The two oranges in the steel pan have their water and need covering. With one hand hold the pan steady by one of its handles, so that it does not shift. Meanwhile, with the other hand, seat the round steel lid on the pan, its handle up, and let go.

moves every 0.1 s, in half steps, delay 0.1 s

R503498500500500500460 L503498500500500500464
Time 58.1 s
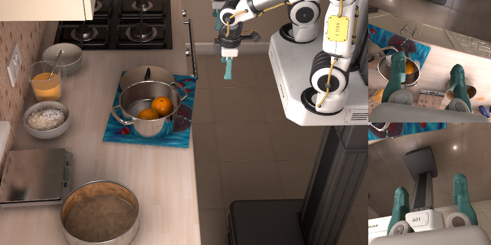C544 R533745633500600500496500600072e602656627 L537745566500600500504500400072e601656540

R494506501502494501500 L501506506505494504500
R482516503503486503500 L496518515511484509500
R469526503506478505500 L491528524517476514500
R461532504506474508500 L489534530520472516500
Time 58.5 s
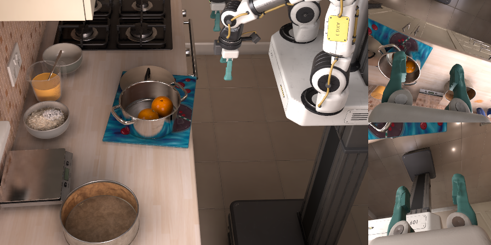C544 R530747633499600501490499599058e600656627 L536747568496600504511505401062e601656540

R458534504506472508500 L489536532523470519500
R457534506506472508500 L493536533523470519500
R457534506508470509500 L493536533522470520500
R457534506508470509500 L496536533522468520500
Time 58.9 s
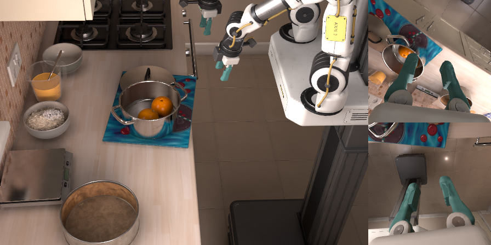C544 R521754634494600505472493596032e590657628 L534755575482597517529521407036e600656541

R456532503508470509500 L496534533523468519500
R456532503508470509500 L495534532523470519500
R455532505509470508500 L493536533523470519500
R455532505509470508500 L495536532523470519500
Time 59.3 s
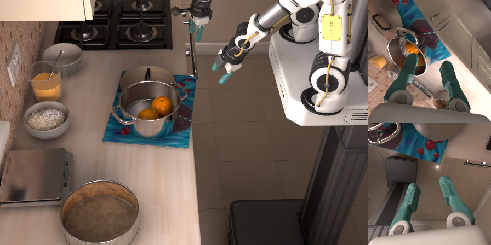C544 R512761635487599508453487587032e581659628 L532762581466590525544539419036e597657543

R455534505508470509500 L495534532522468520500
R455534505508470509500 L495532532523468519500e439518505
R455534505506470508500 L496534533523468519500
R457534506506470508500 L495534532525468520500
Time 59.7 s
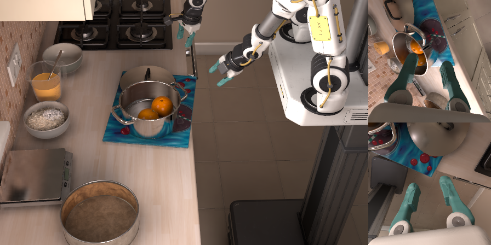C544 R502769637480597511436479573032e570665629 L530770588447580529554558439036e584660545

R457534506508470509500 L493534533524470522500
R456534503508470509500 L492534532523470519500
R456534503508470509500 L493534531523470519500
R458534504508470509500 L492534529523468519500
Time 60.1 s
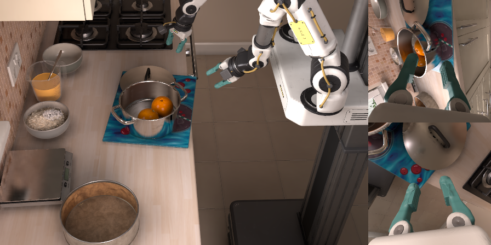C544 R493776638473596511423472558032e562670631 L528777594432567528556573461036e568669551

R459534503508470509500 L490534528522468520500
R461534504506470508500 L489534527522468520500
R462536503508470506500 L487534526523470519500
R463536504508472506500 L483534525523470519500
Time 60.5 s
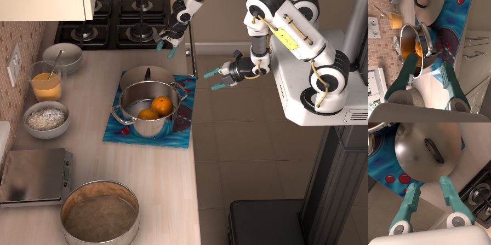C544 R485783639468594510416467542032e556675632 L526783599420556521553583482036e559680558

R469534500506474508500 L481532520522470518500
R473532501506476508500 L478530518522472518500
R476528501505478507500 L479524514519474515500
R479526501505480507500 L478520508516478515500
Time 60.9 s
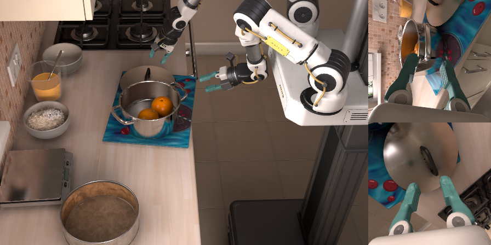C544 R478791640462592507411461523032e549683635 L520791604410542510543590507036e552698568

R484524500505484504500 L478514505514480514500
R487524500505486504500 L479510501512482510500
R491516498503490503500 L486506499509488508500
L494502498
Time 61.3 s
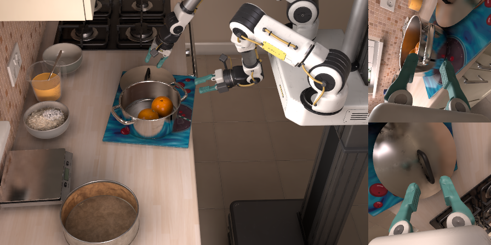C544 R475796640459591506410459513032e546688636 L516793605406534502534592519036e550705571

R501498498500498503500
L501496498
hold
L501498498
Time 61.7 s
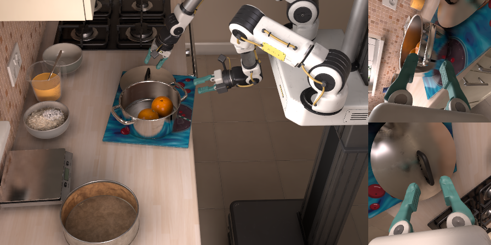C544 R475796640458591505410458512032e546688636 L516793605406534502533592520036e550706571

hold
R503496497 L503498497
hold
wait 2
R494520501 L481506498
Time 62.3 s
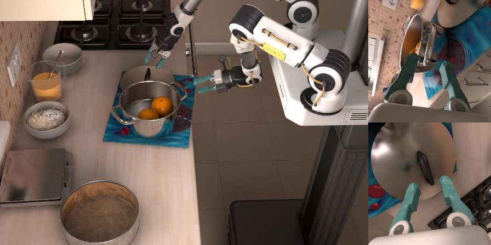C544 R475796640458591505410458512032e546687636 L516793605406534502534592520036e550706571

R486542501501500498500 L457514499
R482552503 L447520498
R483546502500500500486 L454516499501500498486
R487534500 L466512498
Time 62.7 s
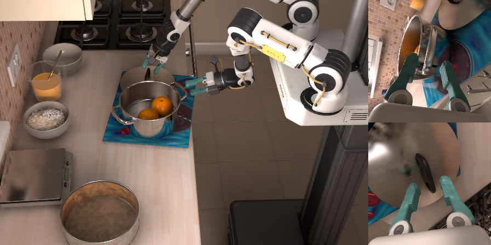C544 R472804641459591506410459512032e543694636 L508796605406534502533592520036e549708570

R493524499 L476506498
R496512499 L488504498
L497500497
hold
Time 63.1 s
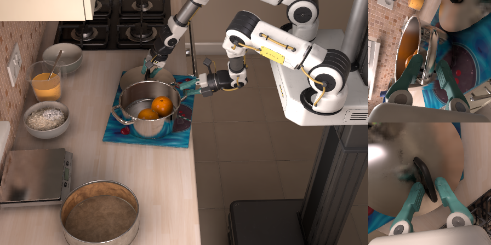C544 R470809641459591505410458512018e540700637 L503798605406534502534592520022e548710569

R503498497500500500482 L501498498500500500489
hold
hold
hold
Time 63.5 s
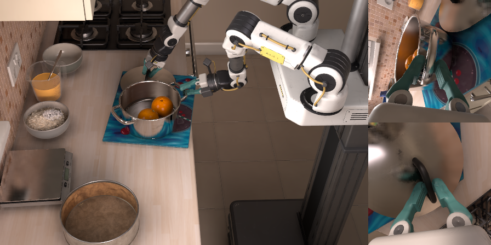C544 R470809641459591505410458512009e540700637 L503798605406534502534592520015e548710569

L503498500502500501494
hold
hold
R501472506 L504498498500500500500
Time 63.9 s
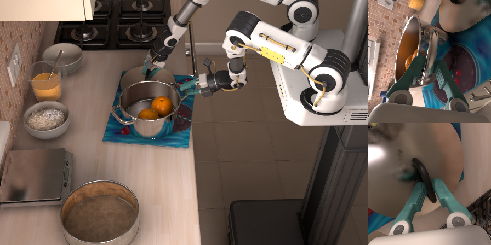C544 R470809641459591505410458512009e540700637 L503798605406534502534592520015e548710569

R501446514
R501418524502498501500
R500402528502494501500
R500390523500486500500
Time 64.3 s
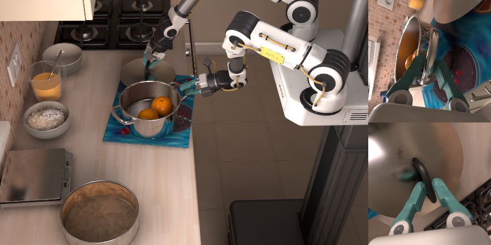C544 R470798644459591505410458511009e543694640 L503798605406534502534592520015e548710569

R500386510500480500500
R500392477499478502500
R505406443499476502500
R506430410500476500500
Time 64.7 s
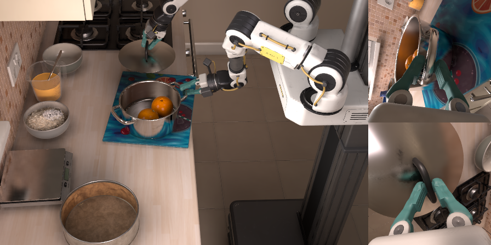C544 R470776642458591499409458498009e554681647 L503798605406534502534592520015e548710569

R509452391500476500500
R509474381500476503500
R511488382499476504500
R512500384498476506500
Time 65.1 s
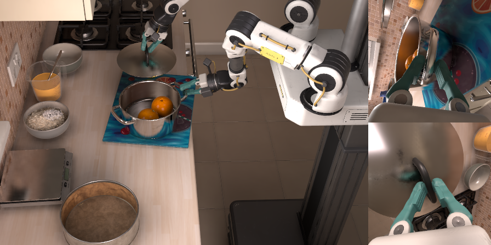C544 R471770620458590492411457483009e555677640 L503798605406534502534592520015e548710569

R513508392497478507500
R517514400497480510500
R516514410497482510500
R513514423498484509500
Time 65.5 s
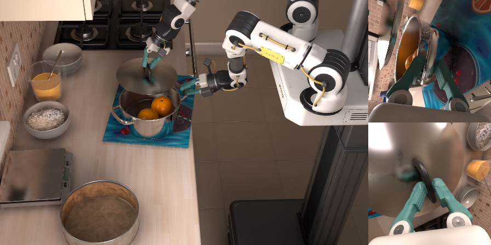C544 R473773601454587484417451472009e554678632 L503798605406534502534592520015e548710569

R510516434498486506500
R508516442498492506500
R508512455498496506500
R508506471
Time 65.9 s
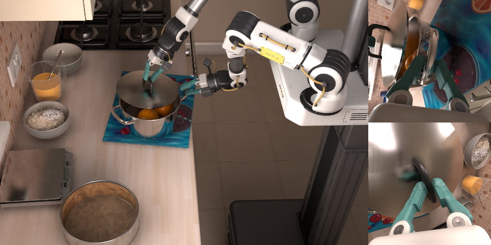C544 R474776590452586480421448468009e552679627 L503798605406534502534592520015e548710569

hold
L501498498
hold
hold
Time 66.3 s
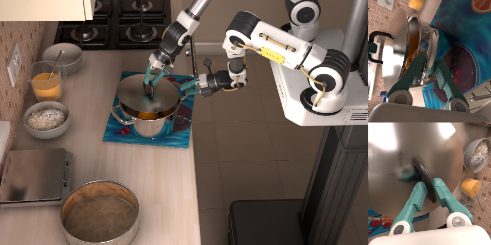C544 R474777588451585480421447468009e552679624 L503798605406534502534592520015e548710569

R504504498
R506514499
R507520501
R506518502
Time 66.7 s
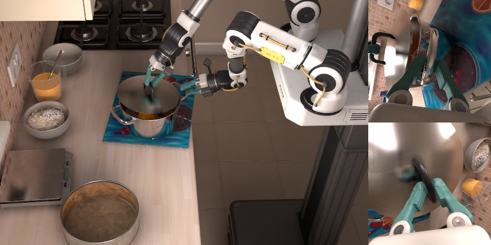C544 R475779588451585480421447468009e551680623 L503798605406534502534592520015e548710569

R509510502
R515504504
R516500503501500498500
R508502499502500494500
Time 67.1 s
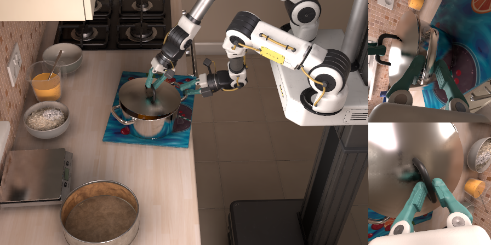C544 R476781589451585480421447468009e551680622 L503798605406534502534592520015e548710569

R503508500505502491500 L501498498
R498510499504502488500
R497510497504500488500
R497506497504500488500
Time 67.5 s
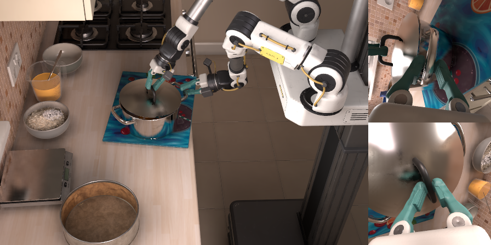C544 R476783588457588482418453466009e550682623 L503798605406534502534592520015e548710569

R497504497503500493500
R500504497503500497500
hold
R504500498
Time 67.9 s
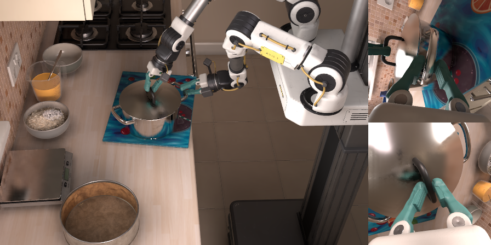C544 R475785588461591484416458465009e547685625 L503798605406534502534592520015e548710569

hold
hold
R501496498
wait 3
R501498498500500500519
hold
hold
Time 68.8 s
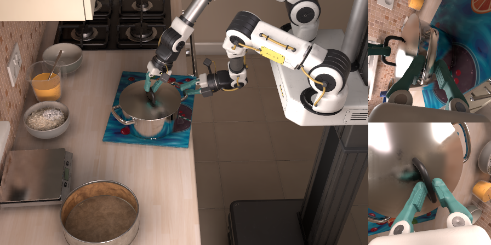C544 R475785588461591484416458465010e547685624 L503798605406534502534592520015e548710569

hold
hold
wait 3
R512484502 L501498498500500500519
R523466506
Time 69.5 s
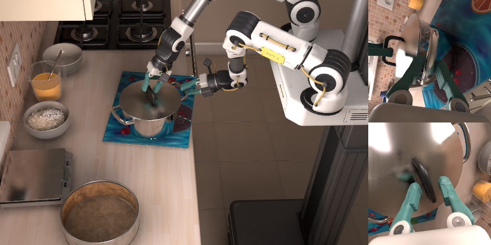C544 R475784588461591484416458465028e548685625 L503798605406534502534592520015e548710569

R541444513
R557432518
R572432522
R579440523 L506498499
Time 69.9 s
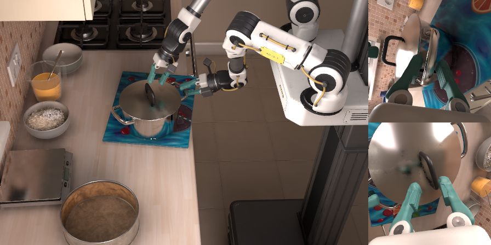C544 R482775591461591484416458465028e554677627 L503798605406534502534592520031e548710569

R575454522 L516494500
R566466520 L530488498
R542482511 L551480498
L569474497
